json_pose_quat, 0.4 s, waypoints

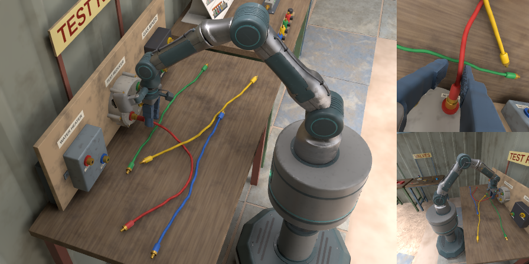R 629 109 80, 4 10 -99, 0 99 10, 29. Base. Camera 58 1132 1259, 24 -64 -73, -94 -34 0
{"arm": {"position": [0.629, 0.109, 0.080], "rotation": [0.019, 0.002, 0.999, 0.051], "gripper": 0.029}, "base": [0.000, 0.000, 0.000]}

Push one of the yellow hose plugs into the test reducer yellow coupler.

{"arm": {"position": [0.598, 0.134, 0.111], "rotation": [0.035, -0.104, 0.992, 0.065]}}
